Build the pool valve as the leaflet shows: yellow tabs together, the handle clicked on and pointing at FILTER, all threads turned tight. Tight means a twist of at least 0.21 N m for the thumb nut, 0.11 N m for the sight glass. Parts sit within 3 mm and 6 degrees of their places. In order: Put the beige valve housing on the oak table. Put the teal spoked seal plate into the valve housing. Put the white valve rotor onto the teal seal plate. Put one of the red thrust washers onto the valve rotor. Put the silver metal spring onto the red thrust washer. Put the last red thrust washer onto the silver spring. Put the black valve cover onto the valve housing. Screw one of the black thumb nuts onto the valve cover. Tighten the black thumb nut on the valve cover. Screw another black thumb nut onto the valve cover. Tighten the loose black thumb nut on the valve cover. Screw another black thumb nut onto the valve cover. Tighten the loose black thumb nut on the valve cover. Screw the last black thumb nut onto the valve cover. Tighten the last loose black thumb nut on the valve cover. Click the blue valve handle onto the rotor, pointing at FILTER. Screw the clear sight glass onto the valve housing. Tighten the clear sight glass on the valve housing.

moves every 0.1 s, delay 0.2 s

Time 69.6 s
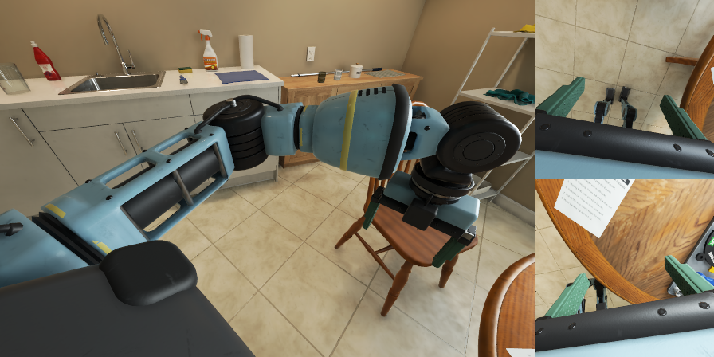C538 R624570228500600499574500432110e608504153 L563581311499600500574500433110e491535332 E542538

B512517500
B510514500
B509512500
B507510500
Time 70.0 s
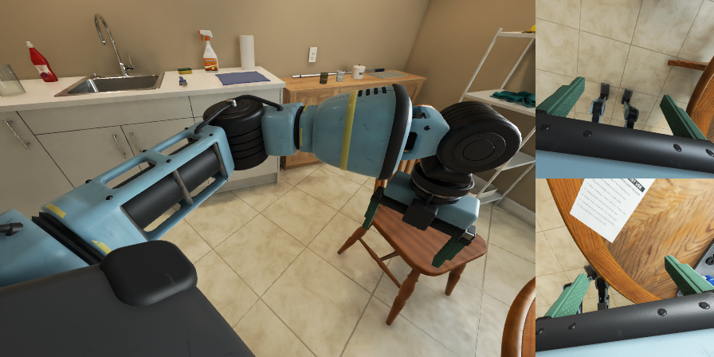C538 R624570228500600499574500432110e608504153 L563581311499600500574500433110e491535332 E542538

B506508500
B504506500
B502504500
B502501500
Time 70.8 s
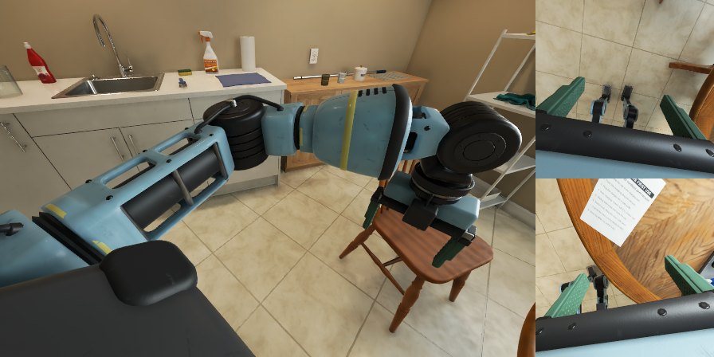C538 R624570228500600500574500432110e609504155 L564581311500600500574501433110e491535334 E542538

B554502509
B560502510
B563502511
B564501512
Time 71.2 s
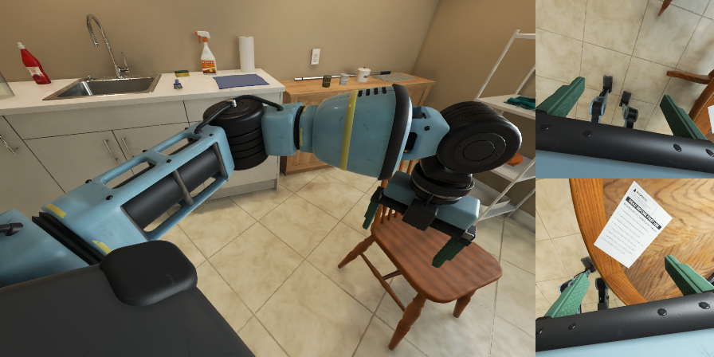C538 R624570228500600500574500432110e608504154 L563581311499600500574501433110e491535333 E542538

B563501512
B558502510
B551502509
B542501508
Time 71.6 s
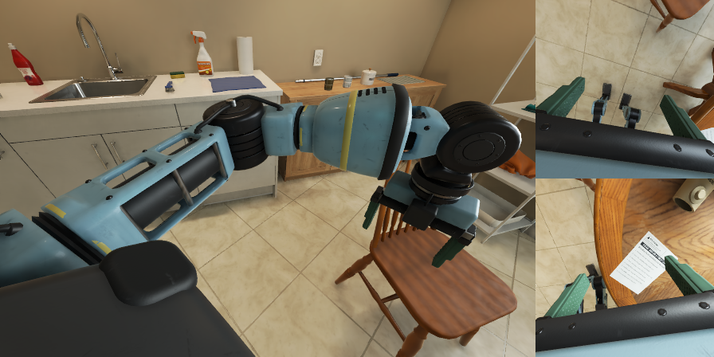C538 R624570228500600499574500432110e608504153 L563582311499600500574501433110e490535332 E542538

B531500506
B519500503
hold
hold
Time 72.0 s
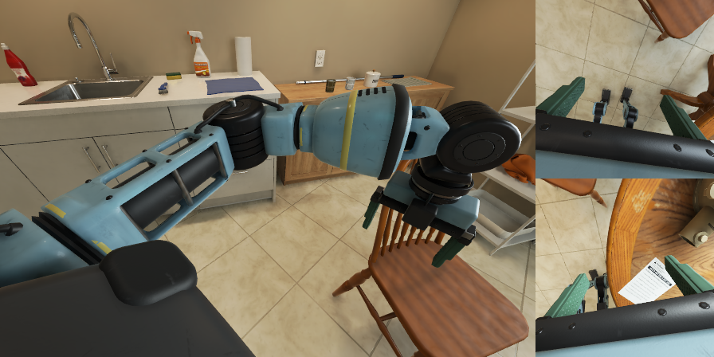C538 R624570228499600499574500432110e607504153 L563582311499600500574501433110e490535332 E542538

hold
hold
hold
hold
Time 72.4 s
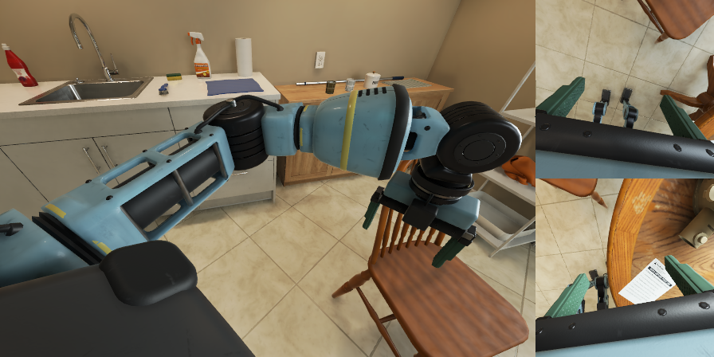C538 R624570228500600500574500432110e608504154 L563581311499600500574501433110e490535333 E542538

hold
hold
E493499
E475495
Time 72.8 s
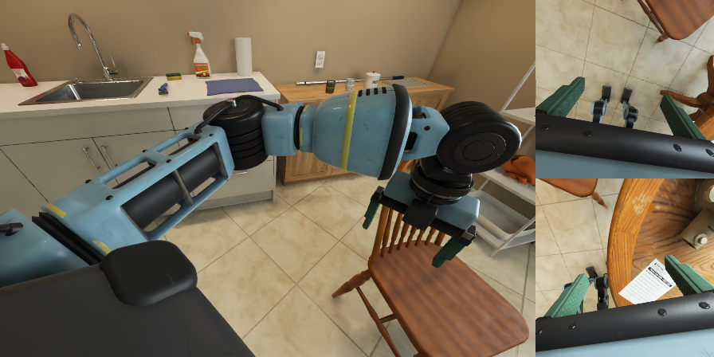C538 R624570228500600500574500432110e608504154 L563581311499600500574501433110e490535333 E542538

E449488
E419481
E391475
E367470
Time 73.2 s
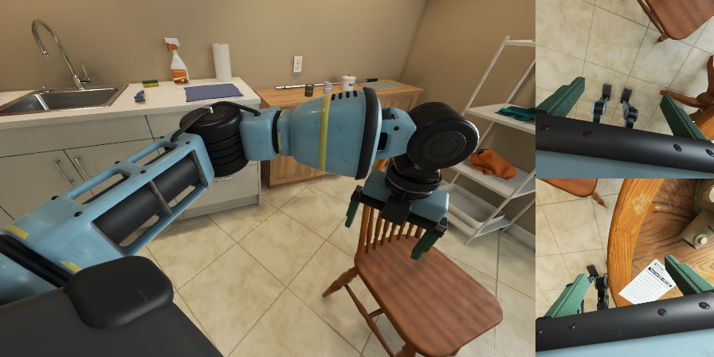C535 R621571256500600499587500451110e623505180 L543582323499600500587501451110e468536327 E529535

E348466
E337464
E333463
E337463
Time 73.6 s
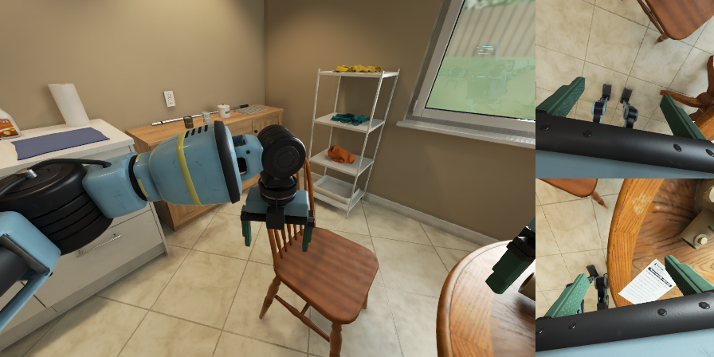C527 R582574322500600500599500514110e630508262 L479585328500600499599501514110e417539285 E491527

E348466
E366470
E389475
E418481
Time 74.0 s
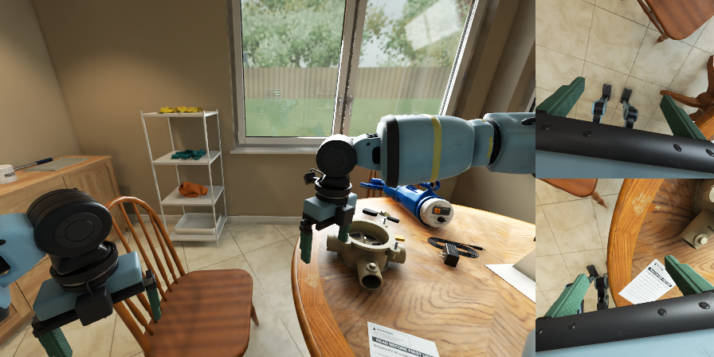C519 R518577350500600500575500566110e590510326 L429588298500600499575501566110e400542228 E458519

E450488
hold
hold
hold
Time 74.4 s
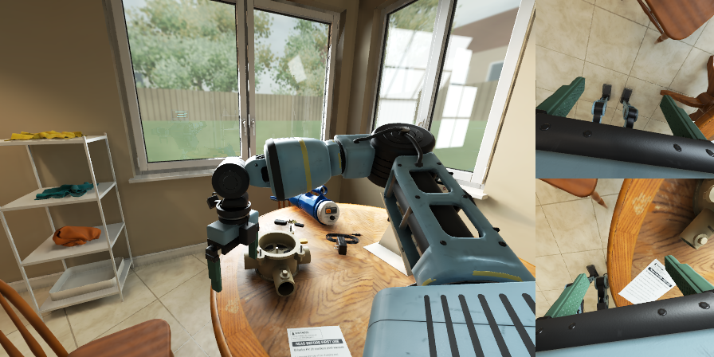C516 R483578349501600500553500585110e559512347 L412589275500600499553501585110e404543199 E441515

hold
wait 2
R505495514500500500460
R510491529500500500460
R515497540500500500460
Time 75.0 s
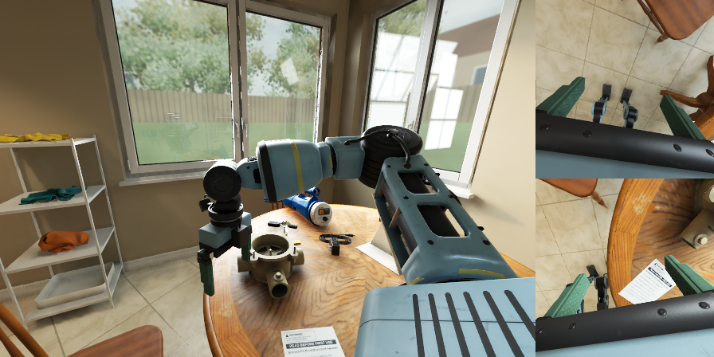C515 R482578349501600500552500585110e559512348 L412590274500600499552501585110e405543198 E441515

R517505547500500500460
R517510551500500500460
R517513551501500500469
R518514550
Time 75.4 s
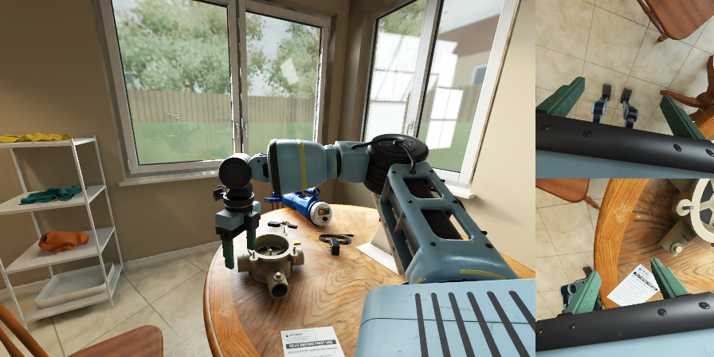C515 R490578370500600499552501585051e564518349 L412589274500600499552501585110e405543198 E441515

R518514550
R517514550
R517513550
R517512550
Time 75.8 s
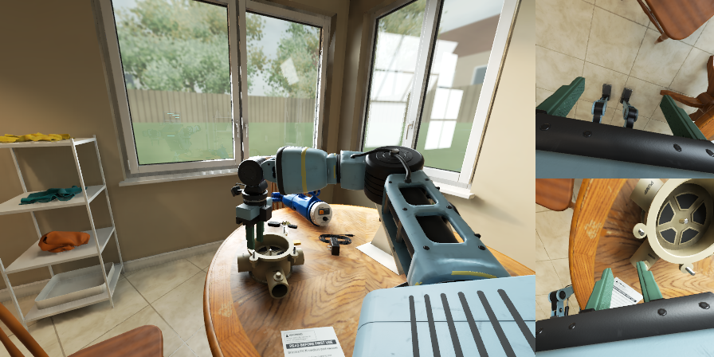C515 R498584392500600500552500585034e563523351 L412589274500600499552501585110e405543198 E441515

R516510548
R513507540
R508504529
R504501515
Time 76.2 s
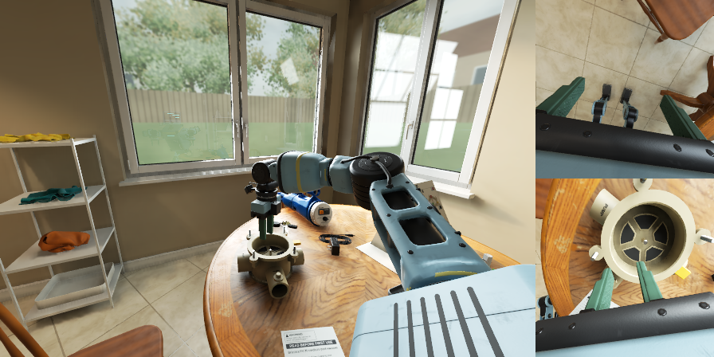C515 R505589411500600500552500585034e556526354 L412589274500600499552501585110e405543198 E441515

hold
hold
hold
R500512501
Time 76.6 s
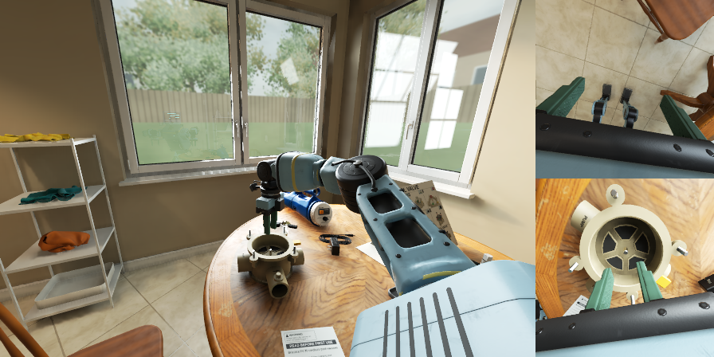C515 R506589415500600500552500585034e553527354 L412589274500600499552501585110e405543198 E441515

R500524501
R501533501
R500535501
R500532501
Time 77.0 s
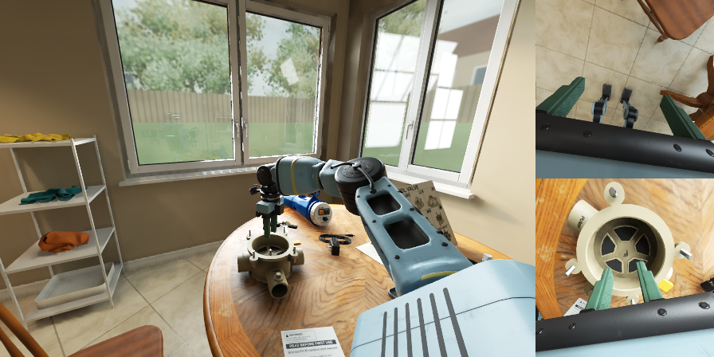C515 R506596415500600500552500585034e553530355 L412589274500600499552501585110e405543198 E441515

R500527500
R500522500
R500518500
R500510500
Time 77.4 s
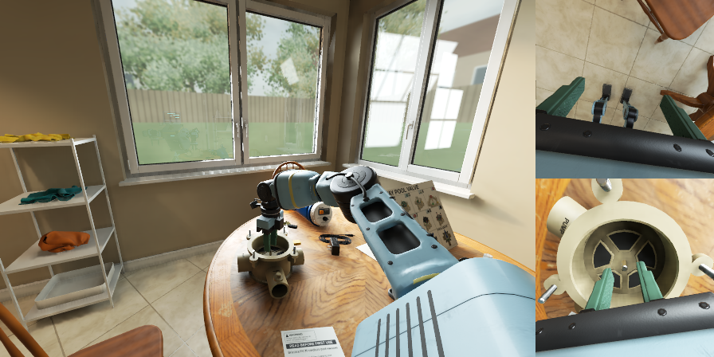C515 R506609416500600500552500585034e551535356 L412589274500600499552501585110e405543198 E441515

R500503500
hold
hold
R500500500500500500465
hold
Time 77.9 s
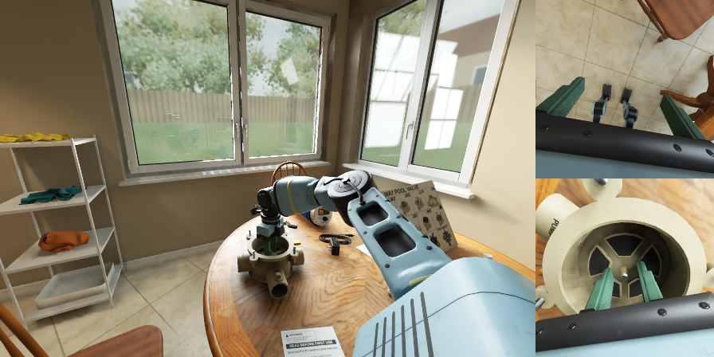C515 R506612416500600500552500585034e551536356 L412589274500600499552501585110e405543198 E441515

hold
hold
hold
hold
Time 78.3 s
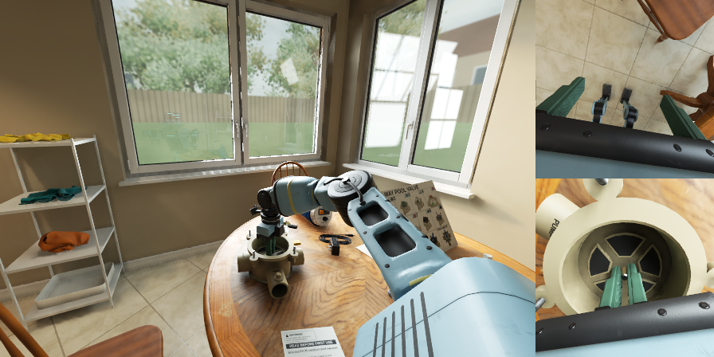C515 R506612416500600500552500585010e551536356 L412589274500600499552501585110e405543198 E441515

R500496500
R500489500
R499481498
R495472494
R489468484
R484465474
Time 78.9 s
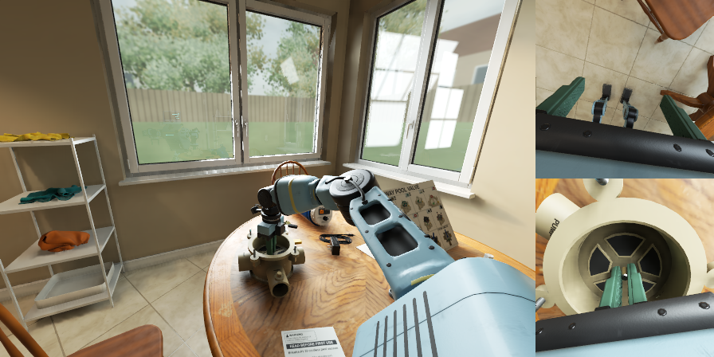C516 R507610415501600500552499585010e553533355 L412589274500600499552501585110e405543197 E441515

R481470467
R479476464
R479482463
R478483463
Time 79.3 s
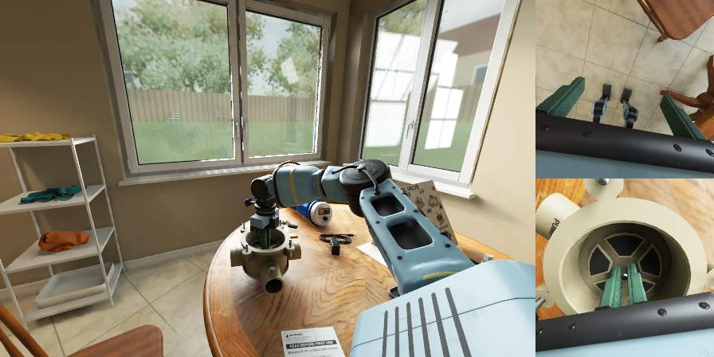C516 R499599402501600501553499585010e557527354 L412589274500600499552501585110e405543198 E441515

R478484463
R478484463
R478485463
R478486463
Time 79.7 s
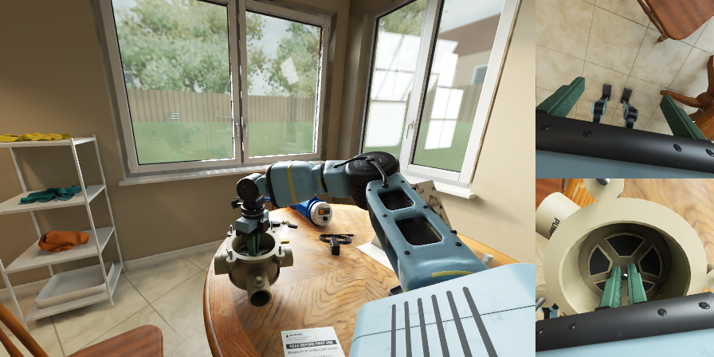C516 R490595389500600501553499585010e557523352 L412590274500600499552501585110e405543198 E441515

R479487462
R478487462
R478488463499500500500
R479489463
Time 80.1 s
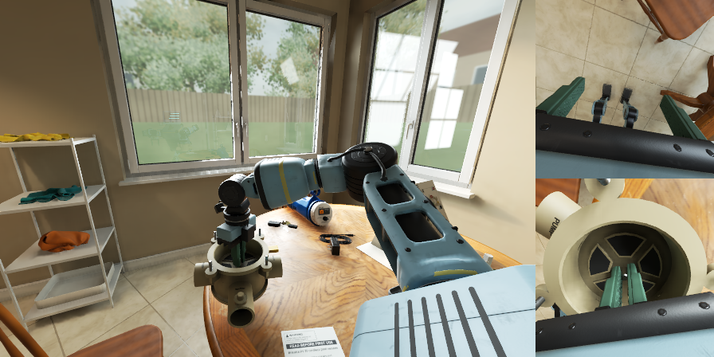C516 R480592371500600501553499585010e552518351 L412590274500600499552501585110e405543198 E441515

R479490462
R479490462
R480490465
R484492472
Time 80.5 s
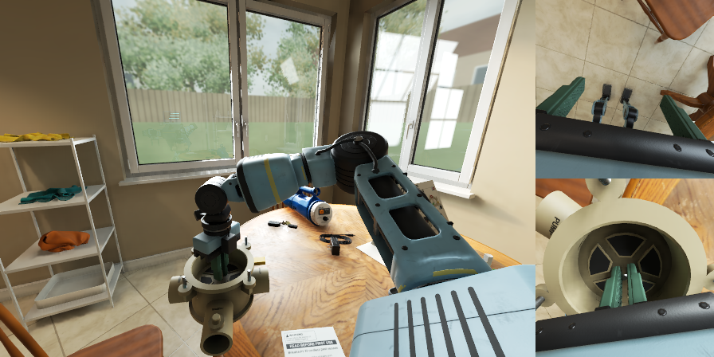C516 R471591358500600501553499585010e544513348 L412590274500600499552501585110e405543198 E441515

R490494482
R496494492
hold
hold
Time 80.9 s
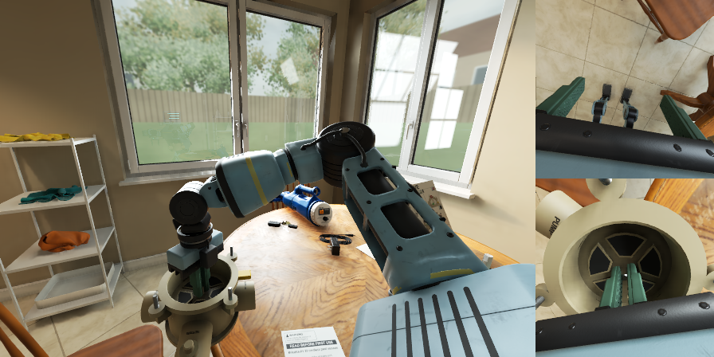C516 R465590348500600500553499585010e539510347 L412590274500600499552501585110e405543198 E441515

R501493499
R501493499499500500500
B496499501
B489497502
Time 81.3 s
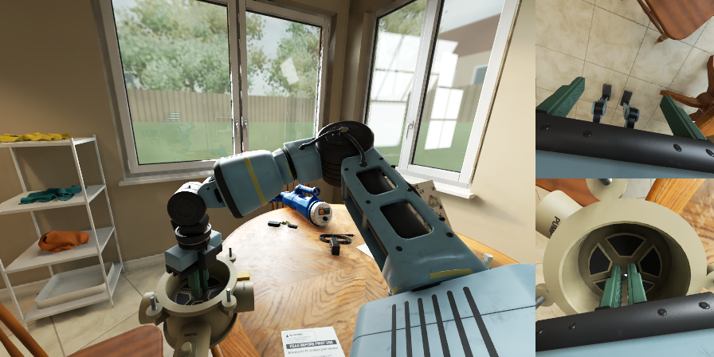C516 R465590348500600500553500585009e539510347 L412590274500600499552501585110e405543198 E441515

B482495504
B474493506
B467492508
B461490509
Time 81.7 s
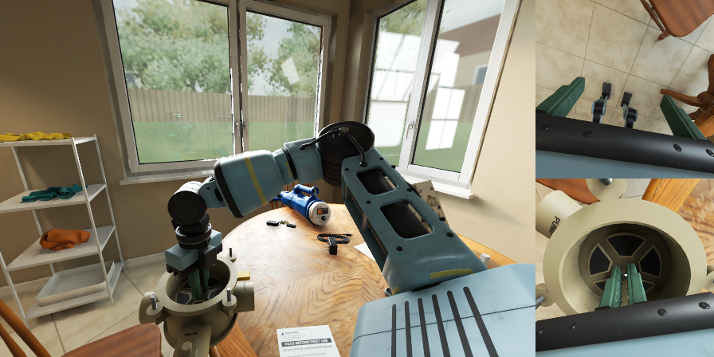C516 R465590348500600500553500585009e538510347 L412590274500600499552501585110e403543199 E441515

B455488510
B450486511
B445485512
B440484513
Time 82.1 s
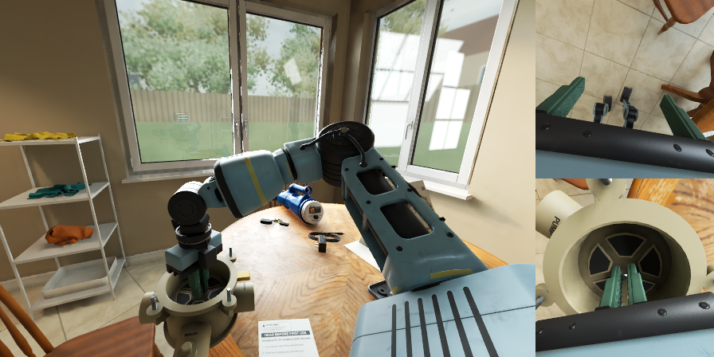C516 R465590348500600500553500585009e539510347 L412590274500600499552501585110e405543198 E441515

B437483515
B434482515
B432481515
B431481516
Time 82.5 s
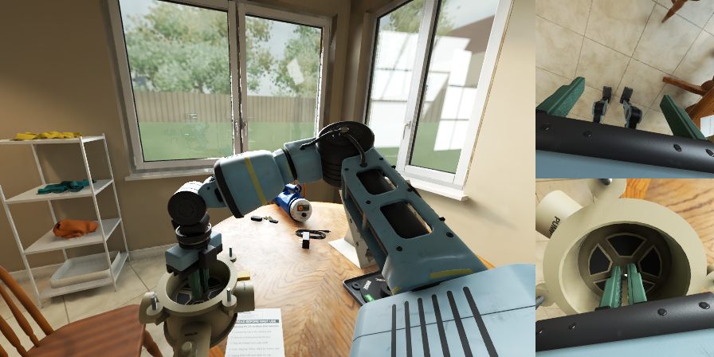C516 R465590348500600500553500585009e536510348 L412590274500600499552501585110e401543200 E441515

B431481516
B431481516
B432482515
B434482515
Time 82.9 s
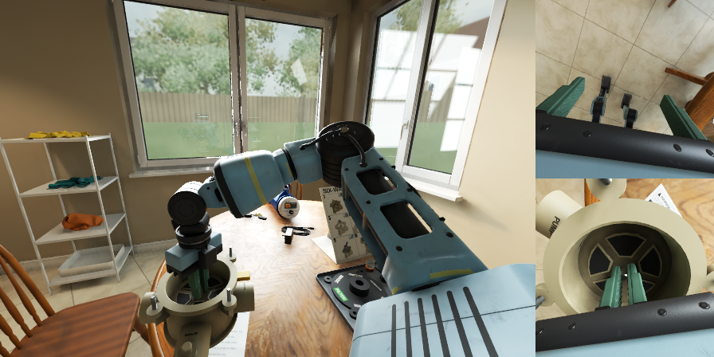C516 R465590348500600500553500585009e539510347 L412590274500600499552501585110e405543198 E441515

B437483514
B441484514
B445485512
B450487511
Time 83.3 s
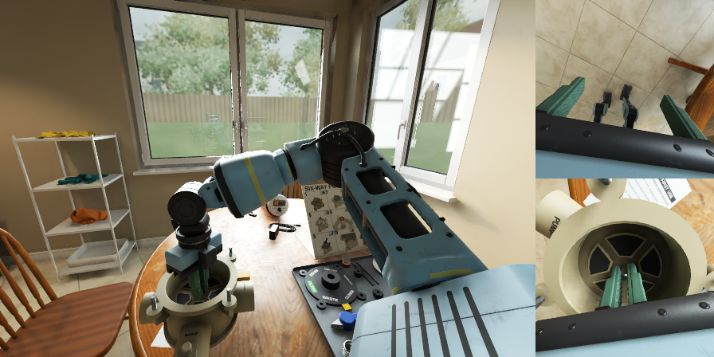C516 R465590348500600500553500585009e536510348 L412589274500600499552501585110e402543199 E441515

B456488510
B462490509
B469492507
B476494506
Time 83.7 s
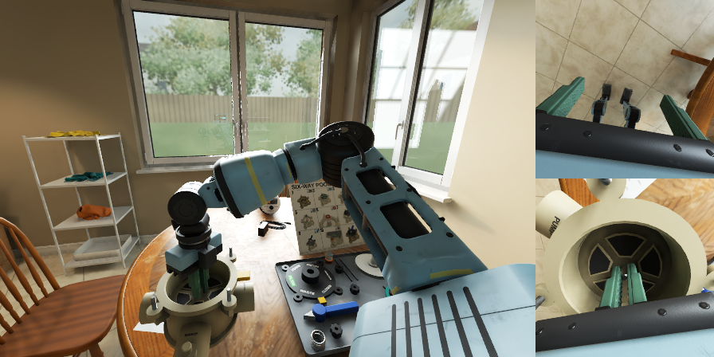C515 R465590348500600500553500585009e538510347 L412589274500600499552501585110e404543198 E441515

B483495504
B490497502
hold
hold
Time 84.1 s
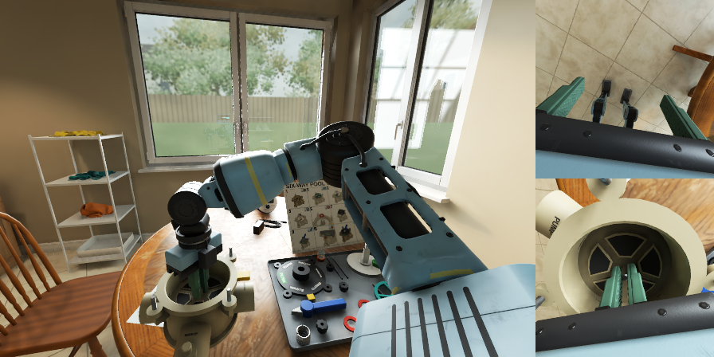C515 R465590348500600500553500585009e538510347 L412589274500600499552501585110e404543198 E441515

hold
hold
hold
hold
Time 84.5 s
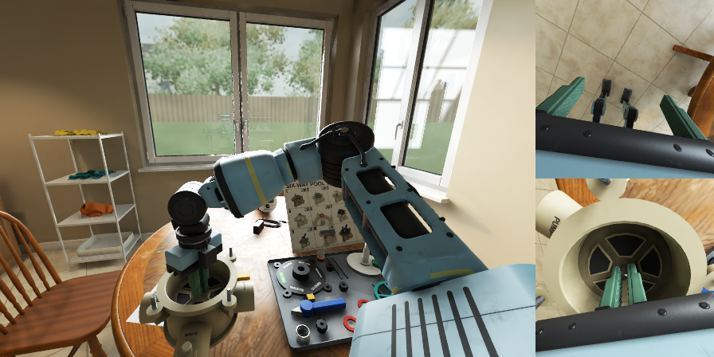C516 R465590348500600500553500585009e539510347 L412590274500600499552501585110e405543198 E441515

hold
E500501
E503512
E508532
E512547
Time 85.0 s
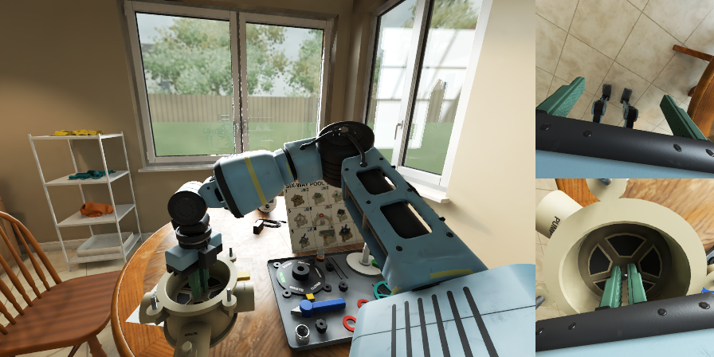C516 R466590348500600500553500585009e539510347 L412589274500600499552501585110e405543198 E441516

E512546
hold
hold
hold
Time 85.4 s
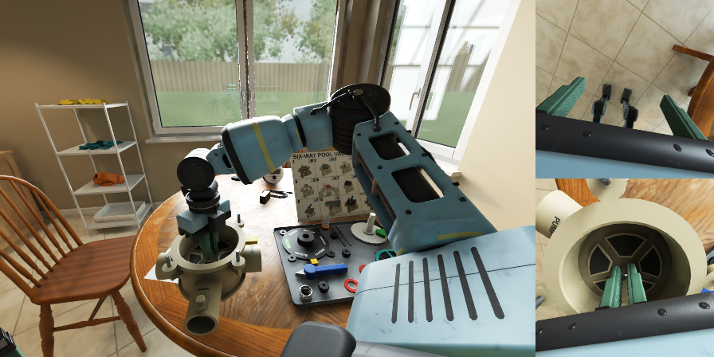C526 R471586350500600500556500583009e544507346 L414586279500600499556501583110e404539203 E443525

hold
hold
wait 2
R511496505500505500500
R522500512500510500500
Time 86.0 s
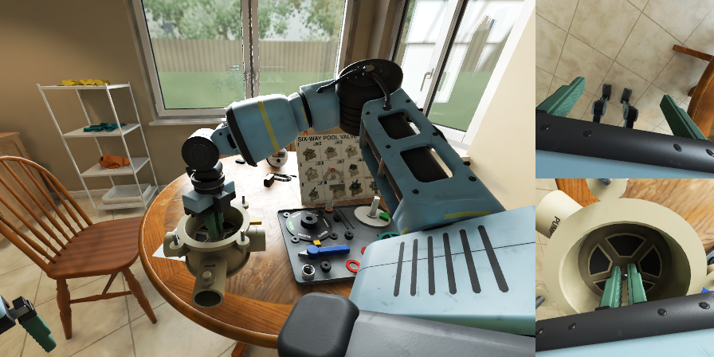C527 R472585351500600500557500582009e545506346 L414585280500600499556501583110e403539204 E444527

R528509515499513500500
R525516514499513500500
R515520508499509500500
R505519502
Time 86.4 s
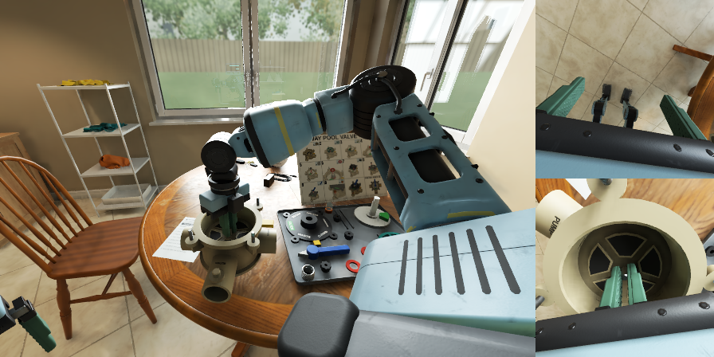C527 R481591356500600500570500571010e553510348 L414585280500600499556501583110e403539204 E444527

R500516498
R500513498
R501508499
R500504499
